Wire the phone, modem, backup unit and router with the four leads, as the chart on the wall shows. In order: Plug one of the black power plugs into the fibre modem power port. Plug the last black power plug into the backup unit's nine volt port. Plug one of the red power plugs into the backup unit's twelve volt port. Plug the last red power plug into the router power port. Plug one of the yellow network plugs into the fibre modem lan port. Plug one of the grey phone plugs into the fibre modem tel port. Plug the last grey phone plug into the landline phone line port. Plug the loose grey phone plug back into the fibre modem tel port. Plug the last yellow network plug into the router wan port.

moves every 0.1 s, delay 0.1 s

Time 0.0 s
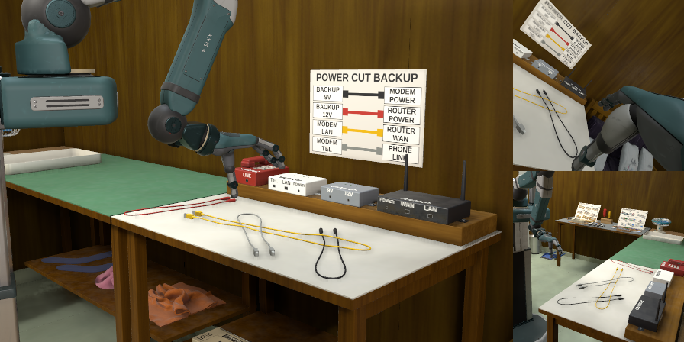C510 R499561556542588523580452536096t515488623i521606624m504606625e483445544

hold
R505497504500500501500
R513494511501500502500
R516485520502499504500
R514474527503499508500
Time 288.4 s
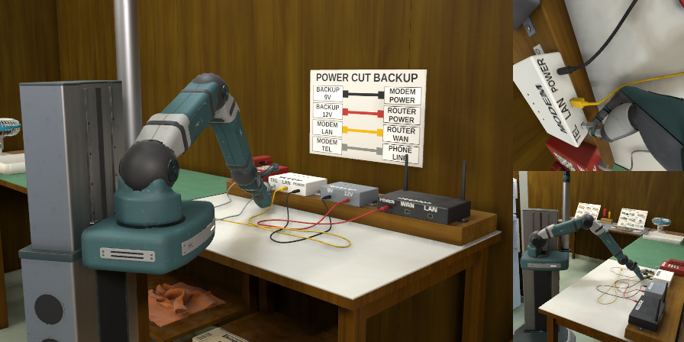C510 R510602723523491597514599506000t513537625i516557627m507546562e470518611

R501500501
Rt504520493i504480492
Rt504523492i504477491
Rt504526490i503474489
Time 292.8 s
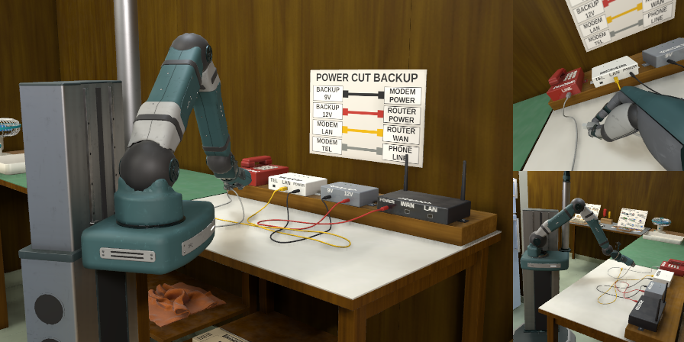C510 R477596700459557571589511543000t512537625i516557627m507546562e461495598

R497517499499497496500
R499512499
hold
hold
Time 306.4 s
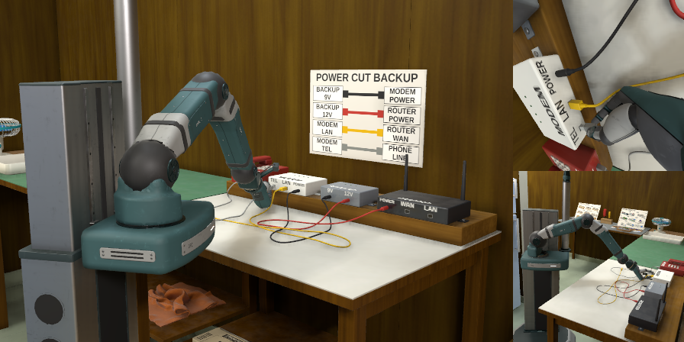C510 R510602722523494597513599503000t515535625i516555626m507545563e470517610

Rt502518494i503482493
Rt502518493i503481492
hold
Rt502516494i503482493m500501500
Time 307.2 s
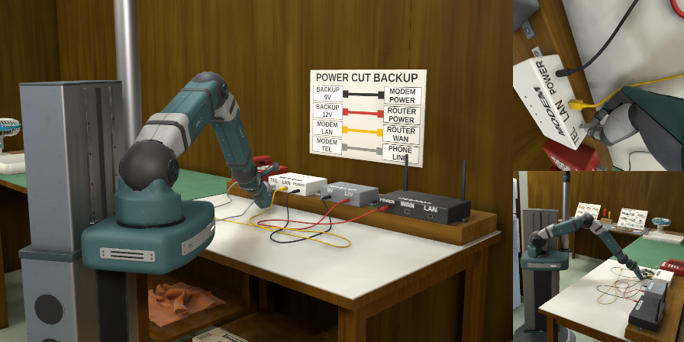C510 R510602722523494597514599503000t514535624i517555626m507545563e470517610

Ri502490497
hold
R499500500
R499500499
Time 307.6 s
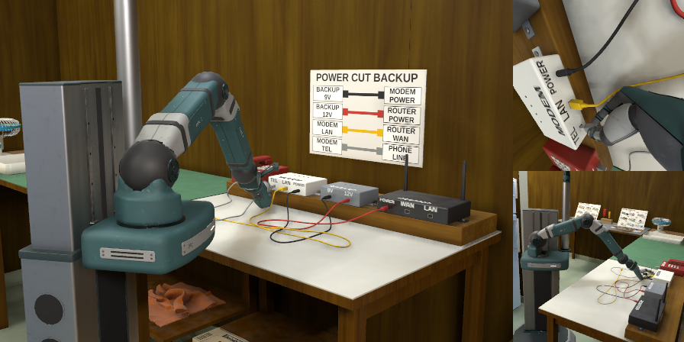C510 R510602722523494597514599503001t514535624i517555626m507545563e470517610

R498500498
hold
hold
hold
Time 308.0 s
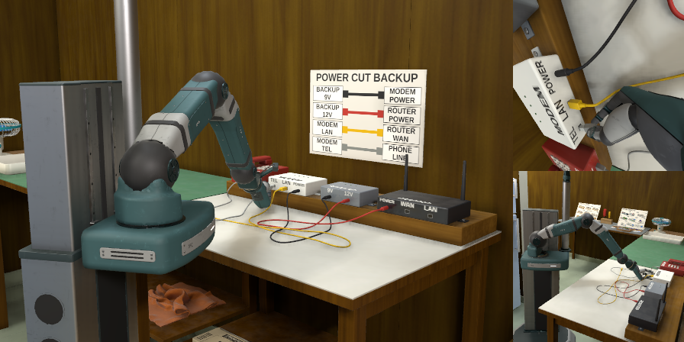C510 R509602722523494597513599503001t514534624i517555626m507545563e470516610

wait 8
R500501499
hold
R501501500
hold
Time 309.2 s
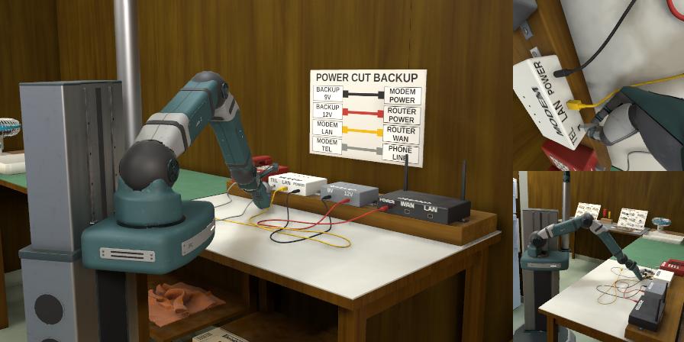C510 R509603722523494597513599503001t514534624i517555626m507545563e470517610

hold
hold
R500500500
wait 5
R500499500
hold
R500499501
hold
R501500501
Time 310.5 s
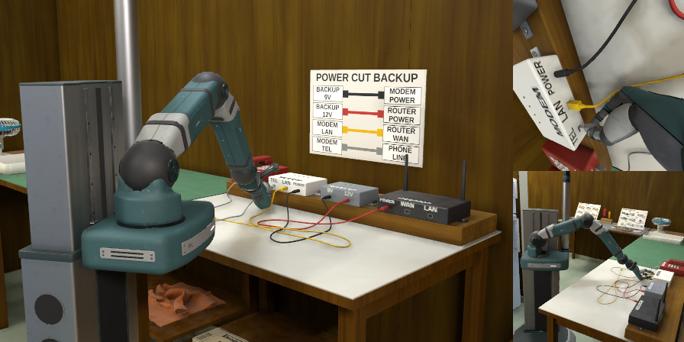C510 R509603722523494597513599503001t514534624i517555626m507545563e470517610

hold
hold
hold
hold
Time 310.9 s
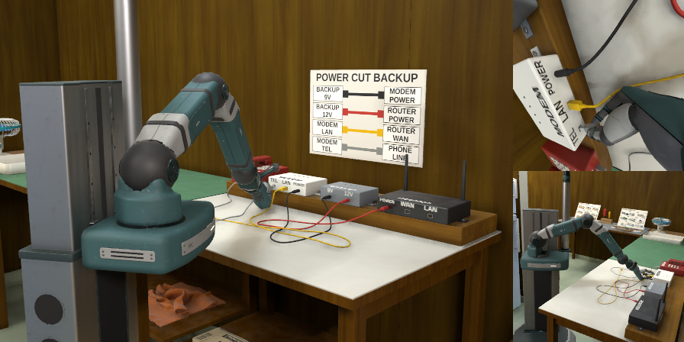C510 R510603722523494597514599503001t514534624i517555626m507545563e470517611

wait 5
R501500500
hold
hold
R501499500t502511497i502489496
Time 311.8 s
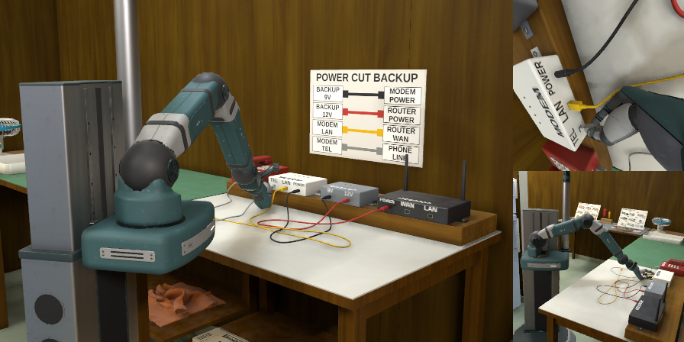C510 R510603722523494597514599503001t514534624i517555626m507545563e470517611

Rt501510497i501490496
R501499501500500500500
R501500501
Rt502510497i502489496
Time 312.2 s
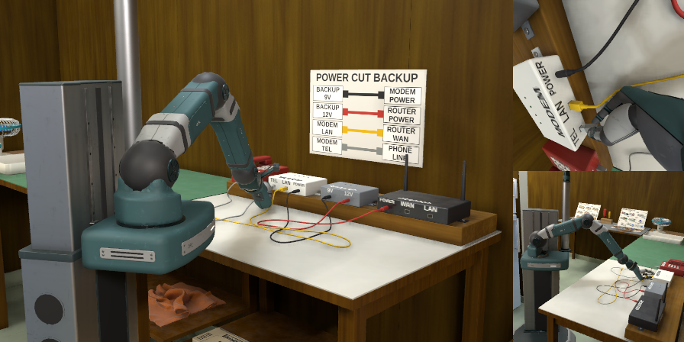C510 R510603722523494597514599503001t513535624i516556626m507545563e470517611

Ri502489497
hold
Rt503512497i502487496
Rt503510498i502488496
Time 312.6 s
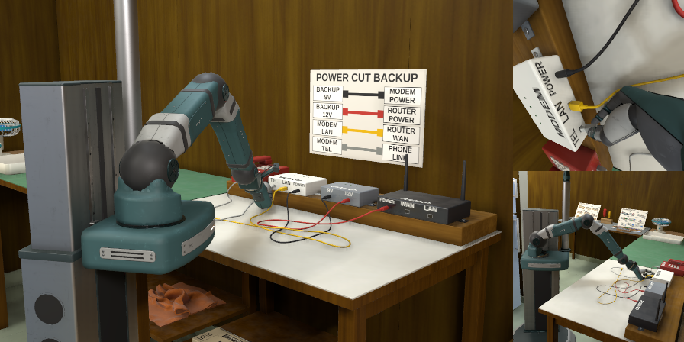C510 R510603722523494597514599503000t513535624i516556626m507545563e470517611

Rt502509498i501489496
hold
Rt503511497i502488496
Rt503513496i503486495
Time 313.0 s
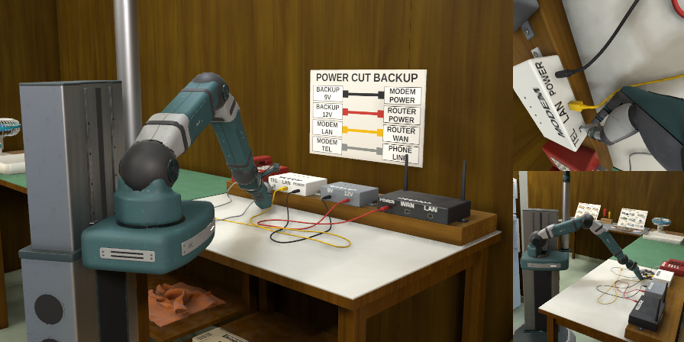C510 R510603722523494597514599503001t513535625i516555626m507545563e470517611

Rt503511497i502488496
Rt503513496i502486495
Rt503514496i502484494
Rt503516495i502482493
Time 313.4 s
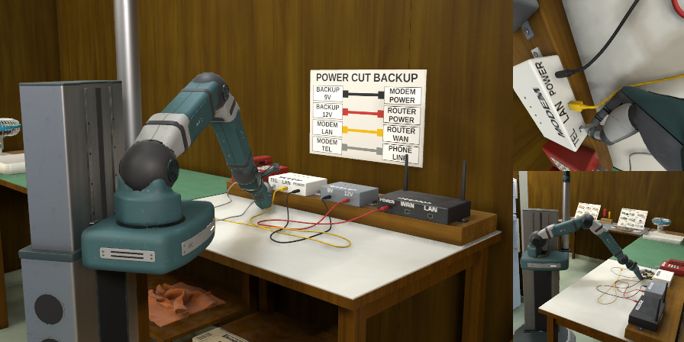C510 R510603722523494597514599503000t513535624i518555626m507545563e470517611

Rt503518494i502481492
Rt504516495i503483493
Rt504518494i503481492
Rt505522492i503478490
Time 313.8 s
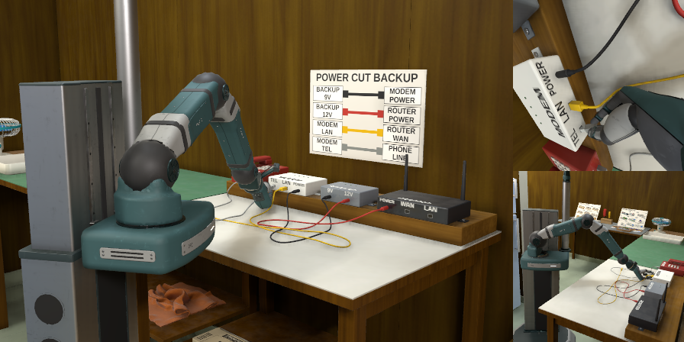C510 R510603722523494597514599503000t512536624i522554626m507545563e470517611

R501499501t504516495i497484494
R501498500t505513496i495487495
Rt507514496i501484494
Rt507518494i503480492
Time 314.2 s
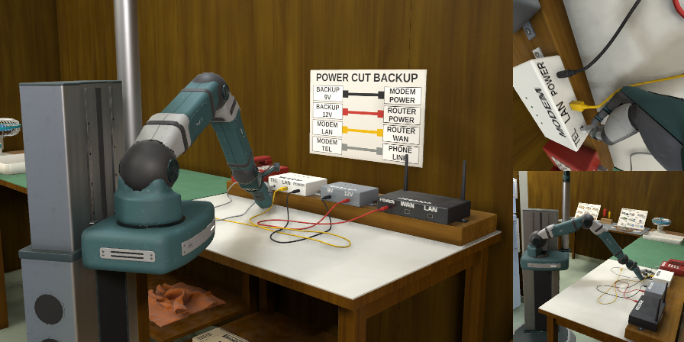C510 R511602722523494597514599503000t509536624i516555626m507545563e470517610

R500499501t507521492i504477490
Rt507523492i504476490
R500498501t507521492i503477490
Rt508524491i504475488
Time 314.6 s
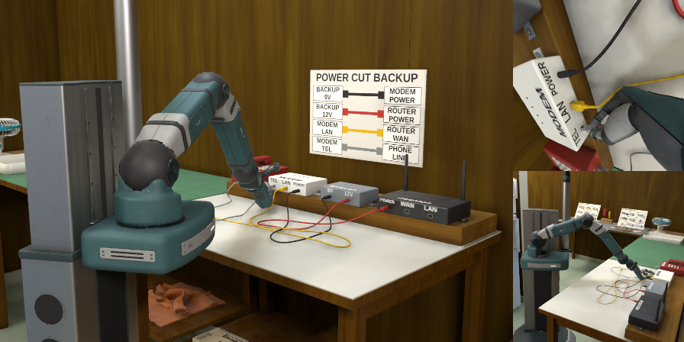C510 R510602722523494597514599503000t509536624i518554626m507545563e470517610

Rt508527489i504472486
Rt509529487i505470484
Rt509530487
hold
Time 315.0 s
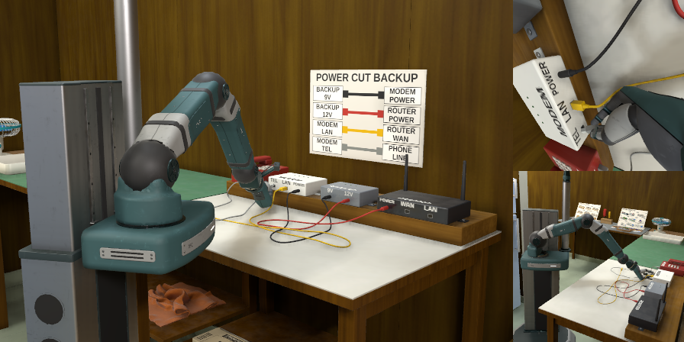C510 R511602723523494597514599503000t508536624i517553626m507545563e470517610

hold
Ri505472485
Rt512521493i503479491m500500499
Rt513514497i502487495
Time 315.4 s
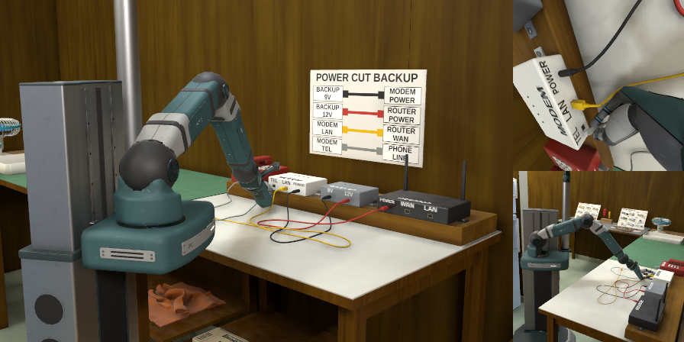C510 R510602723523494597514599503000t503538623i518550625m507546563e470517610

hold
hold
hold
hold
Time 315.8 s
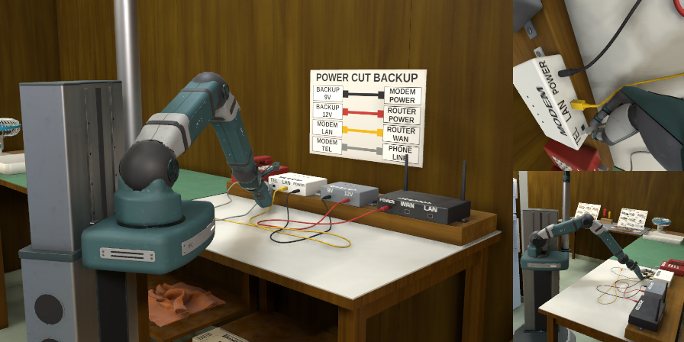C510 R510602723523494597514599503000t506535624i518552626m507545562e470517610

R499500499
R498500498t509513497i500489496m500500501
R497500497t509512497i500490496
R497499496t508511498i500490497
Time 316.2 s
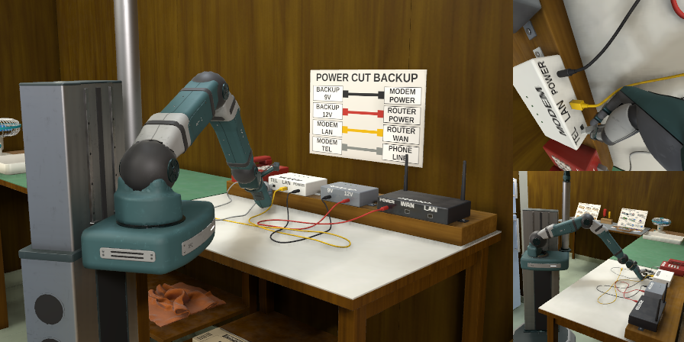C510 R510602722523494597514599503000t508535624i517553626m507545563e470516610

R496499495i501490497
R495500495t506511498
Rm500499501
R499500499500500500500
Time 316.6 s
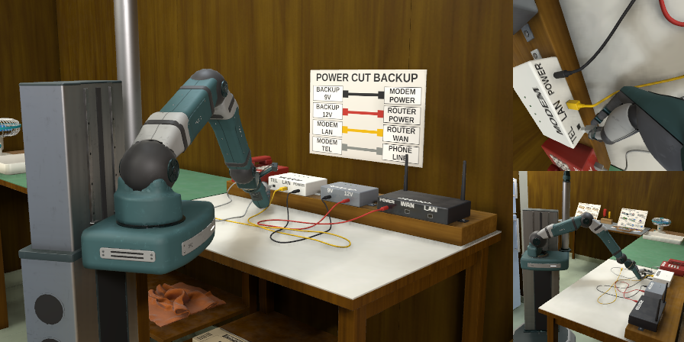C510 R508602720522494597513599503001t510533625i517553626m507545563e469515610

Ri501491497m500499502
hold
Rt505512497
hold
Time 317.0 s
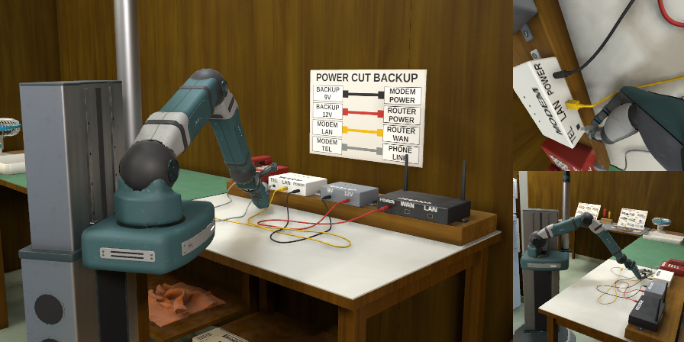C510 R508602720522494597513599503001t510533626i517552626m507544565e469515610

hold
R491496491500498499500m500500501
R482493483499496497500
R478492480498491490500
R479494483496487483500t505514497i501491497
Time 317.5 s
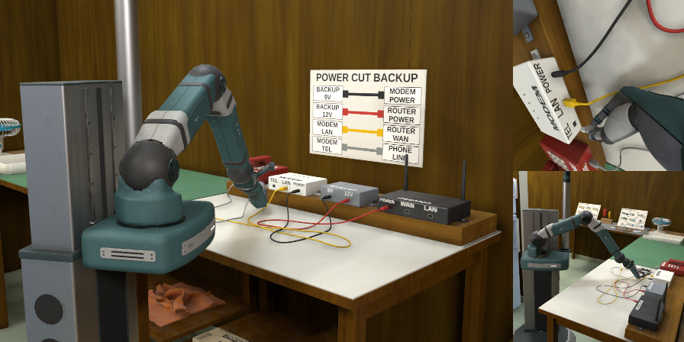C510 R503600716519494598517599503001t510533626i517552626m507544566e467509607

R481496486495484478500t506515496i502489496m500500499
R482495488494483476500t505513497i501492497
R483495489494483474500
R485495490494483474500
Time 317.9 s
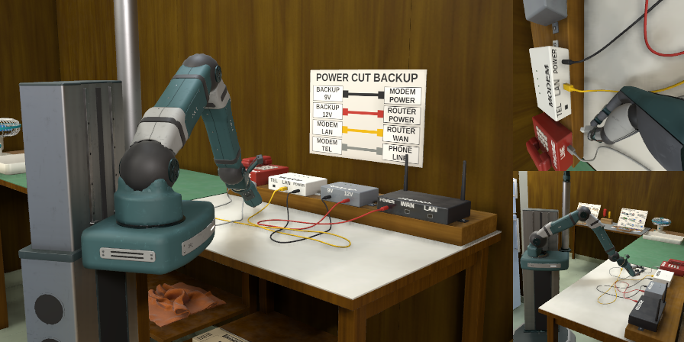C510 R495599710495500600547588502001t510532626i517551625m507544565e465505605

R485496491494483474500m500500501
R485496491495483474500
R485496492495483474500
R484497492494483474500
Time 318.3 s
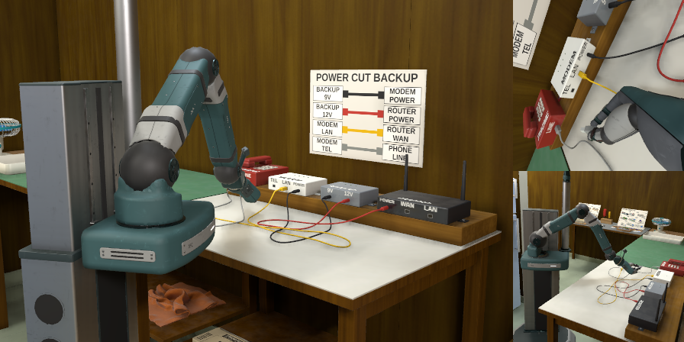C510 R488597706473514595574566511001t510532626i517551625m507544566e464501602

R484497493494483474500
R484498492495483474500
R484499493495483474500
R484502493495484475500
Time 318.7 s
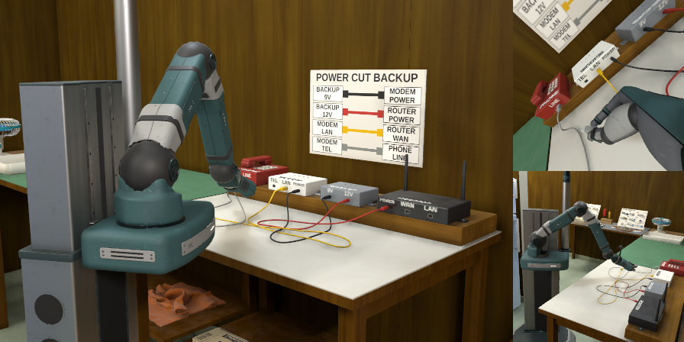C510 R481597702461535585589536527001t510532626i517551625m507544566e462498601

R486509494496486479500
R489516495497489483500
R493519498498494491500
R497517499500498497500
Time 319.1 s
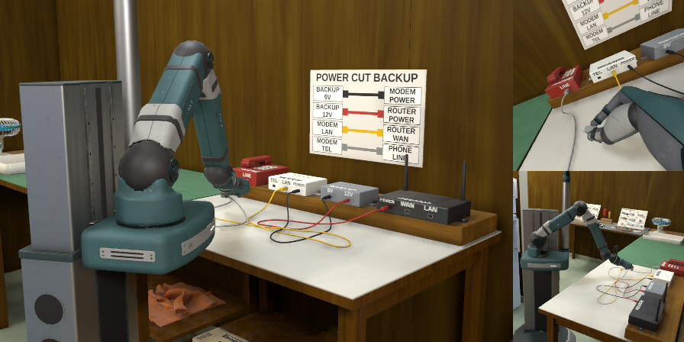C510 R476602700458551575590512542001t510532626i517551625m507544566e462500602

R499511500
R500504500500500500500
hold
hold
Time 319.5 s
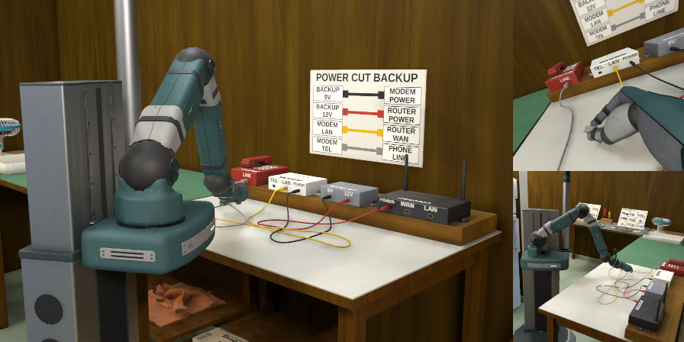C510 R476606700458552575590511542001t510532626i517551625m507544566e462502604

hold
R500504500500501501500
R500509499499501503500
R500513499498501503500
R500513500498501503500
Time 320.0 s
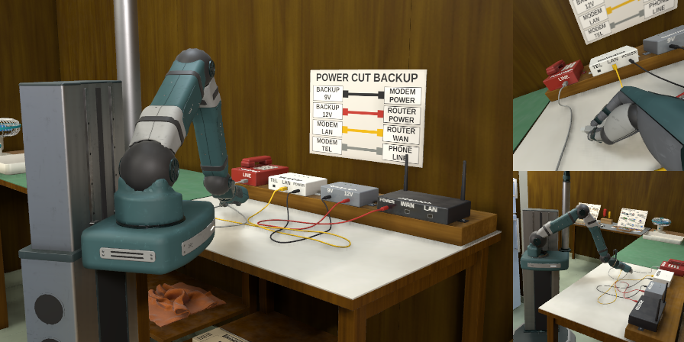C510 R476609700458551575590514541001t510532626i517551625m507544566e462504605

R500511500499501502500
R500508500
R500504500
hold
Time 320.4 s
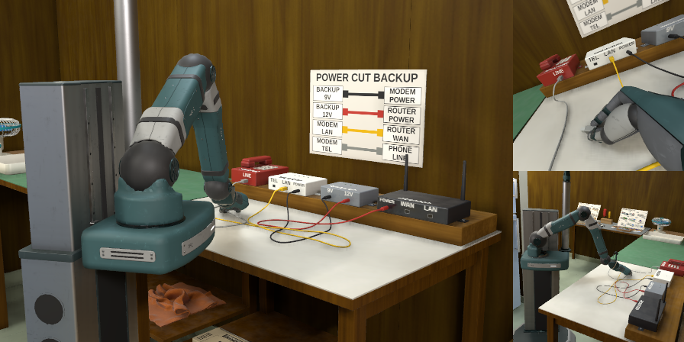C510 R476613700458551575590516540001t510532626i517551625m507544566e463507607

hold
Rt503507498i501497499
Rt499500500i500501500
Rt500498500i500502501
Rt500496500i499505501
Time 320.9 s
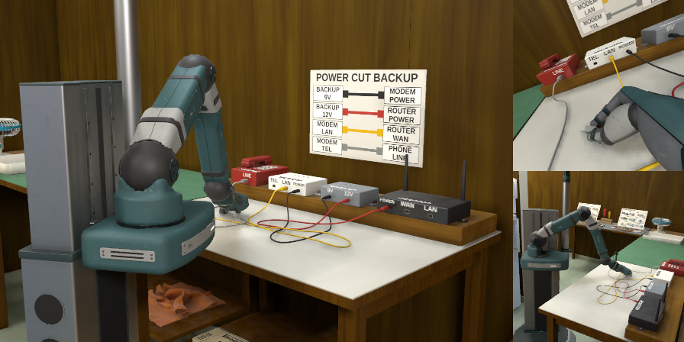C510 R476613700458551575590516540003t510530626i517551625m507544566e463507607

Rt502493499i498514501m500500502
Rt504491498i497521499m500499505
Rt504497499i499513499m500500506
Rt503503499i500505499m500500502
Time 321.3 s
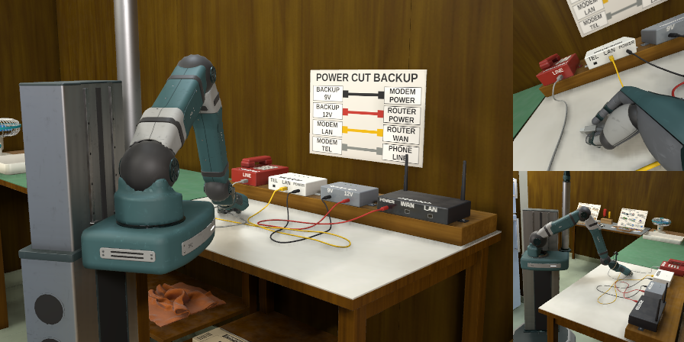C510 R476613700458551575590516540017t513522625i515565626m507544569e463507607

Rt502505500m499500502
Rt501504500i500498500m499500502
hold
Rm500500502
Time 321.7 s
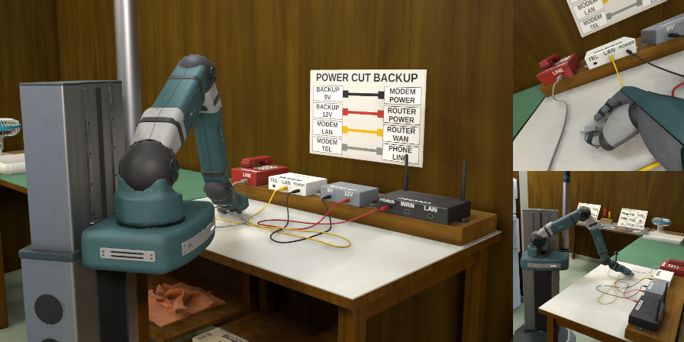C510 R476613700458551575590516540013t515527624i515566625m506543573e463507607

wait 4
R500500499501499498500
R499500499502498496500
R499500499502497494500
R498500499503496493500
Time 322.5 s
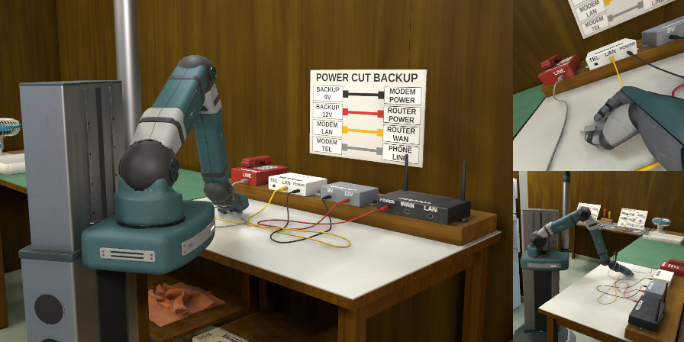C510 R476613699458552575590512542013t515527624i515566625m506543574e463507607

R498501498503496493500
R498502499503497493500
R499501499502498495500
R499501499502498497500
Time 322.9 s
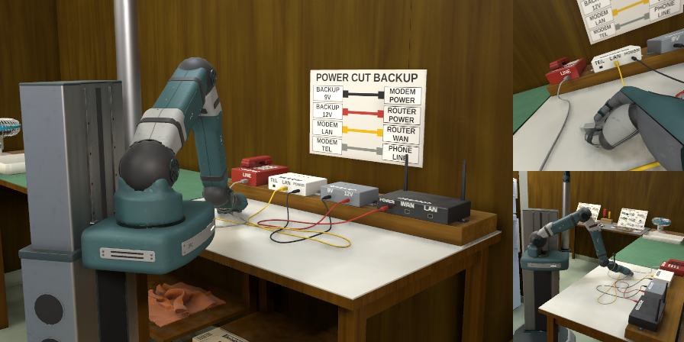C510 R475614699460553575588501547013t515527624i515566625m506543574e463509608

R499501499501499498500t500501500
Rt500505500i500495500
hold
Rt499505500i500495500
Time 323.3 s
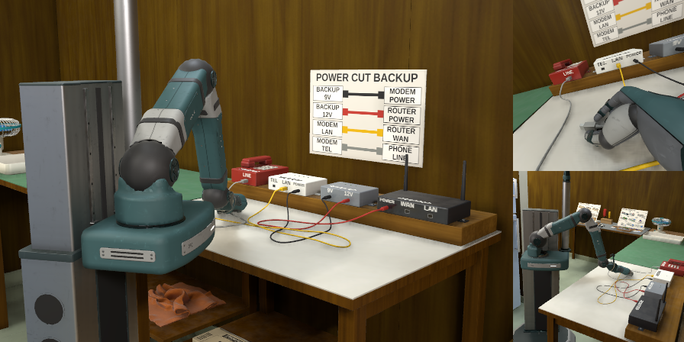C510 R475614699460553575588499548009t516530625i515564626m506543574e463509608

Rt499505500i501494500
Rt499505500i501495500
Rt499505500i501494500
Rt499502500i500497500
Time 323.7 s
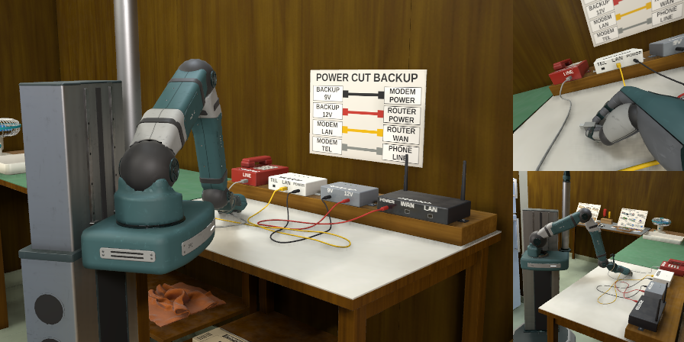C510 R475614699460553575588499548002t517534625i516558626m506543574e463509608

Rt499505498i501495498
Rt499509496i501491496m500500497
Rt499507497i501494497
Rt499505498i500496498m500500497
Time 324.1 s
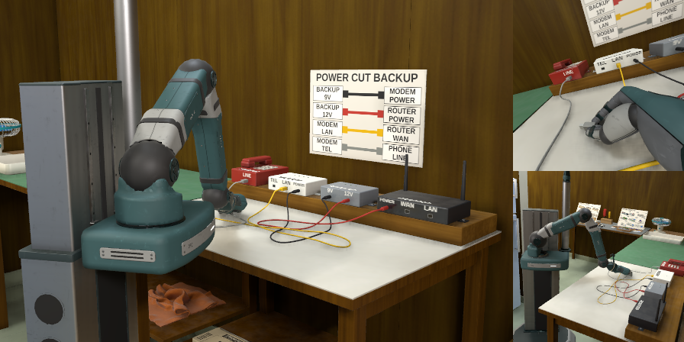C510 R475614699460553575588499548000t517535624i516556625m506544572e463509608

Rm500500497
Rm500500497
Rm500500497
hold
Rt499506499i501495499m500500498
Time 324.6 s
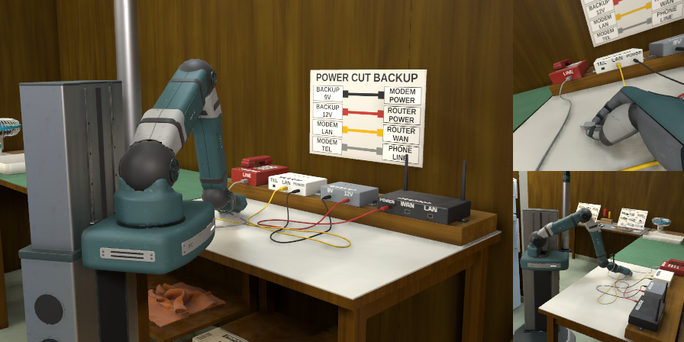C510 R475614699460553575588499548001t516535624i516557625m506544568e463509608

Rt499507498i501494498m500500498
R500499500m500501497
R500497500i501493498
R500495500t500507498
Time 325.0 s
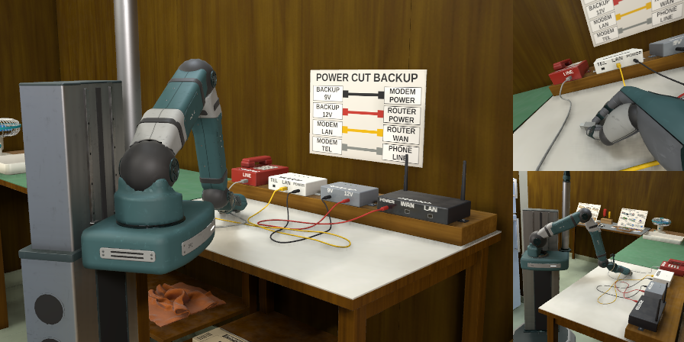C510 R475614699460553575588499548001t516535624i516557625m506545565e463509608

R500490500
R500485500
R500477500
R500472500
